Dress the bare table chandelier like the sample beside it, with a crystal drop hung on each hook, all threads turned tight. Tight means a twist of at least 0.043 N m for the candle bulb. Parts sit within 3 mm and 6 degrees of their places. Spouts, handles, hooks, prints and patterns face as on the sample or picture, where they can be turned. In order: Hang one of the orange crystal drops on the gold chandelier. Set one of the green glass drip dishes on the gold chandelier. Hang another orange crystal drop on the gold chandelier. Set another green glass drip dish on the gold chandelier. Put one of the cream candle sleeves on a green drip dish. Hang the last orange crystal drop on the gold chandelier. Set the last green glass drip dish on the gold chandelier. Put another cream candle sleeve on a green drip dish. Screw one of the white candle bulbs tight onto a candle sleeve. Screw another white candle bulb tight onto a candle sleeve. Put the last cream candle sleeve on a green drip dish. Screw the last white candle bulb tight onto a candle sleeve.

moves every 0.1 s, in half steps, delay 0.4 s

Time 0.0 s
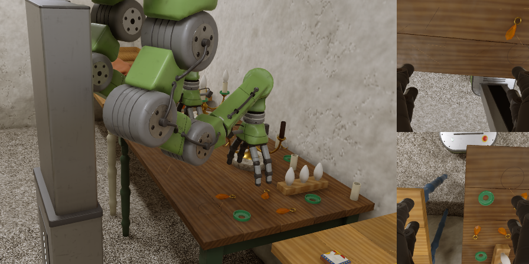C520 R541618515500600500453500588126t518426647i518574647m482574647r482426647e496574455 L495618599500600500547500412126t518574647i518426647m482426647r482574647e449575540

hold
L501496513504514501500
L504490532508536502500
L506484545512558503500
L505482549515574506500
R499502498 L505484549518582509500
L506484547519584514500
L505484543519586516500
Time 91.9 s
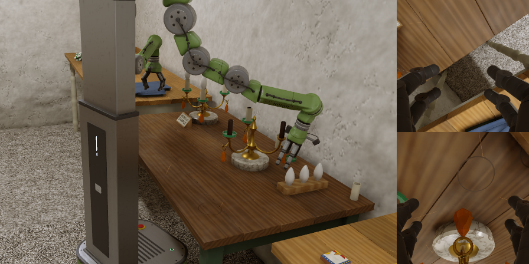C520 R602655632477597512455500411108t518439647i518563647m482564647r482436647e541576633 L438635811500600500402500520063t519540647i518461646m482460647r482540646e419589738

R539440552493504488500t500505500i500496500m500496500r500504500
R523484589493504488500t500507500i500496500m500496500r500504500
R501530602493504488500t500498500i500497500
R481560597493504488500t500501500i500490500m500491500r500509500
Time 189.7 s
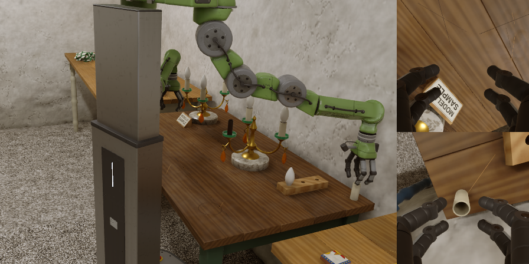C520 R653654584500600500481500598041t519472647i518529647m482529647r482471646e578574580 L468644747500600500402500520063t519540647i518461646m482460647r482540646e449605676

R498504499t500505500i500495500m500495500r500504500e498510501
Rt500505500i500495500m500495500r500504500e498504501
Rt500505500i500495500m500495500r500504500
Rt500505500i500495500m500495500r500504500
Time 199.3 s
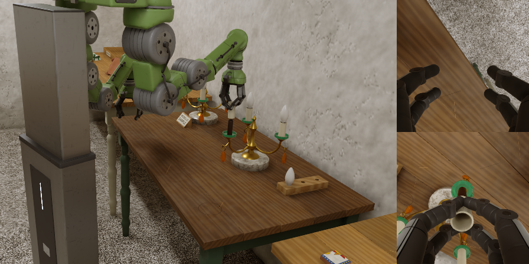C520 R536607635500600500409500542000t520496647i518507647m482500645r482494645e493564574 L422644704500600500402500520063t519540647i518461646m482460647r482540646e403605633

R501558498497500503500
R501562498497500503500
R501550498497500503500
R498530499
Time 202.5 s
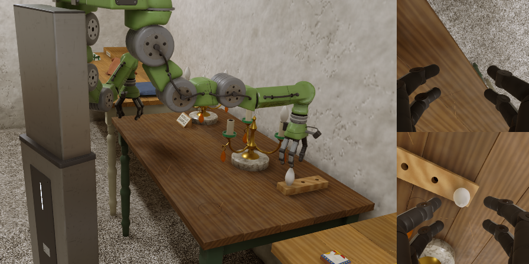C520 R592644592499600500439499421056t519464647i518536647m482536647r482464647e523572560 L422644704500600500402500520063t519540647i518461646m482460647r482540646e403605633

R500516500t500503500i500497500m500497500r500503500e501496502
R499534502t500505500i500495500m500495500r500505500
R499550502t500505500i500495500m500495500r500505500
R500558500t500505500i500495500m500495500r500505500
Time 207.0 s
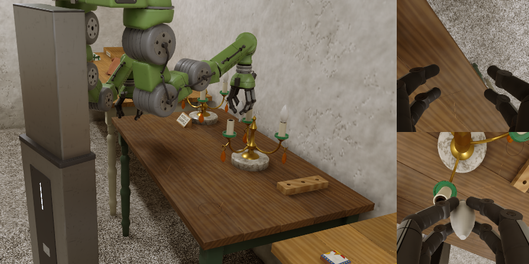C520 R541605632501600500586499449008t519488647i518512647m482513647r482486646e495562572 L422644704500600500402500520063t519540647i518461646m482460647r482540646e403605633

hold
hold
hold
hold
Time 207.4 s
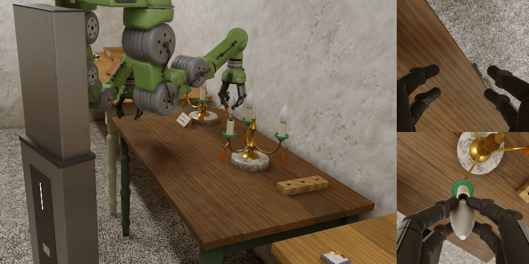C520 R536604635501600500591499458009t519488647i518512647m482514647r482486646e493561574 L422644704500600500402500520063t519540647i518461646m482460647r482540646e403605633

R501506498
R501514498
R501518498
R499518498
R499518498
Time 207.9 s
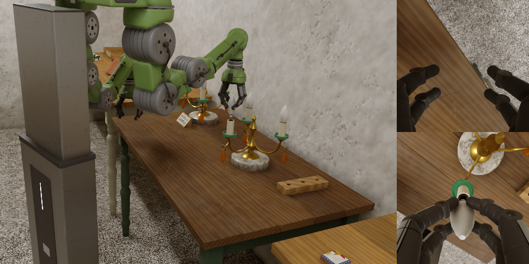C520 R536605635501600500591500458009t519488647i518512647m482514647r482486646e493561574 L422644704500600500402500520063t519540647i518461646m482460647r482540646e403605633

R499518498
R499512498
hold
Rt499509497i500488495m500488496r500511496
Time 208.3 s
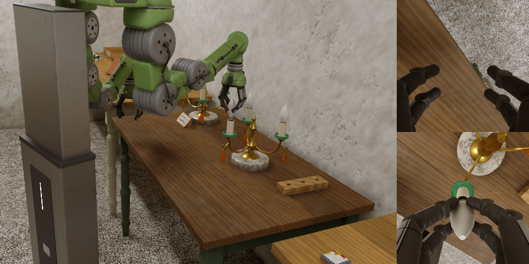C520 R536608635501600500591500458009t519488647i518512647m482514647r482486646e493564573 L422644704500600500402500520063t519540647i518461646m482460647r482540646e403605633

Rt499509496i500487494m500487495r500512495
R499504498500504500500t499510496i500486494m500486495r500513495
R499504498499528502500
R498502499499556502500
R498502499500582500500
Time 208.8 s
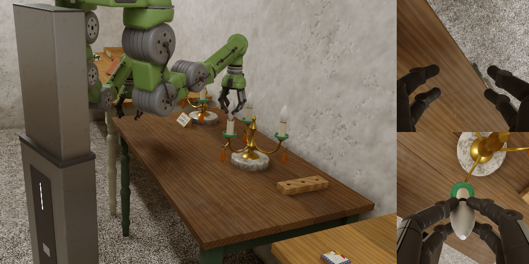C520 R536610635501600501591500458008t519488647i518513647m482514647r482486646e493565573 L422644704500600500402500520063t519540647i518461646m482460647r482540646e403605633

R498502499500600500500
R498502499500610500500
R498502499502612501500e501516502
R498502499502612501500e500508500
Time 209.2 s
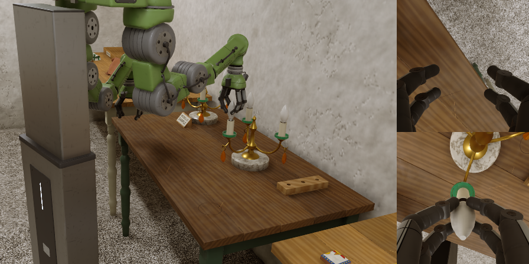C520 R536610635500600500569500427008t519488646i518512647m482514647r482487646e493567574 L422644704500600500402500520063t519540647i518461646m482460647r482540646e403605633

R498502499500610500500e500502500
R498502499500612500500e500498500
R498502499500612500500e500500500
R498502499502612501500e502504501
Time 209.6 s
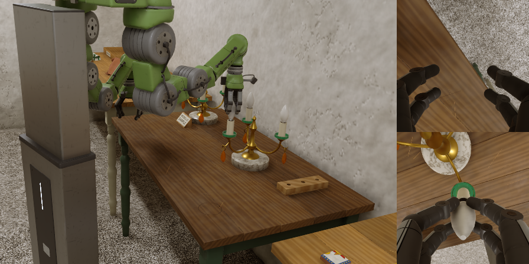C520 R536610635500600500483501401008t519489646i518513647m482514647r482487646e494570575 L422644704500600500402500520063t519540647i518461646m482460647r482540646e403605633

R498502499502610501500e500502500
R500502500500610500500e500500500
R500502500500612500500e501502502
R500502500500612500500e502504501
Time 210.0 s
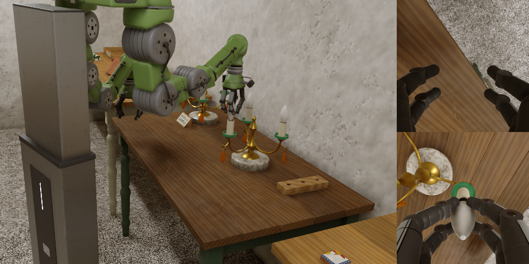C520 R536610635500600500422501438008t519489646i518513647m482514647r482487646e494570575 L422644704500600500402500520063t519540647i518461646m482460647r482540646e403605633

R500502500502612501500e500502500
R500502500502612501500e500500500
R500502500500610500500e500500500
R500502500500610500500e500502500
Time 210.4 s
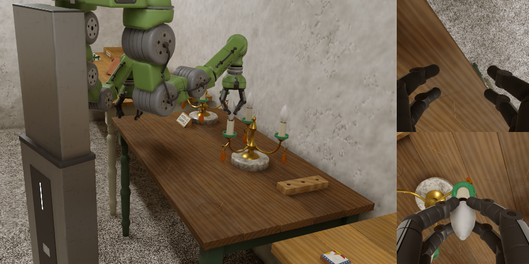C520 R536610635500600500401500515008t519488646i518513647m482514647r482487646e494570575 L422644704500600500402500520063t519540647i518461646m482460647r482540646e403605633

R501502498500612500500e500504500
R501502498500612500500e500502500
R501502498500612500500e500502500
R501502498502610501500e501500498
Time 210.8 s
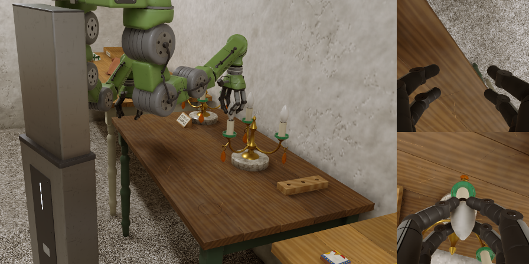C520 R536610635500600500444500583008t519488647i518512647m482513647r482487646e494570575 L422644704500600500402500520063t519540647i518461646m482460647r482540646e403605633

R501502498502610501500e501502498
R501502498500610500500e500504500
R499502498500608500500
R499502498500592500500
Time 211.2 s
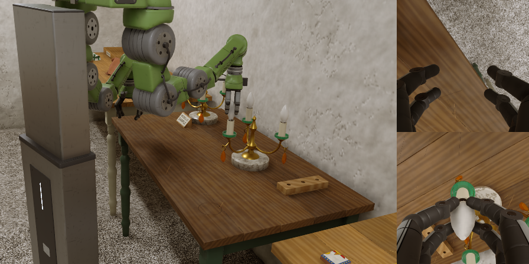C520 R536610635500600500534500594008t519488646i518512647m482514647r482487646e494570575 L422644704500600500402500520063t519540647i518461646m482460647r482540646e403605633

R499502498502570501500
R499502498502540501500
hold
hold
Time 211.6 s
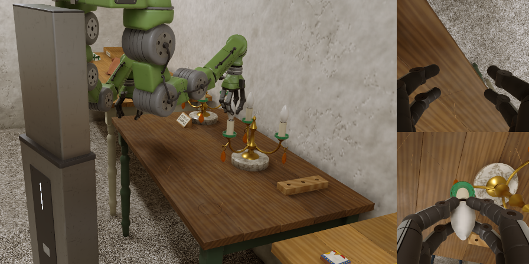C520 R536610635500600500585500552008t519488646i518512647m482514647r482487646e494572575 L422644704500600500402500520063t519540647i518461646m482460647r482540646e403605633

R499502498500482500500t499507498i500489496m500489496r500509497e499488498 Le500502500
R499502498498460499500t500502499i500496499m500496499r500503499
R499502498498428499500t500499500i500501500m500501500r500499500
R499502498500400500500t500499500i500501500m500501500r500499500
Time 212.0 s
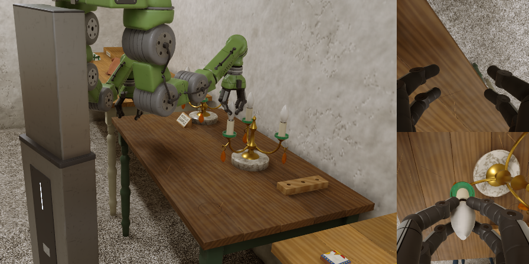C520 R536610635500600501593499536008t519488646i518512647m482514647r482487646e494574575 L422644704500600500402500520063t519540647i518461646m482460647r482540646e403605633

R499504498499386502500t500498500i500502500m500502500r500499500
R501504496499384502500t500498500i500502500m500503500r500498500
R501502498500384500500t499493500i500506500m500506500r500494500
R501500498500384500500t499487499i500512499m500512499r500488499e496474493 Le500502500
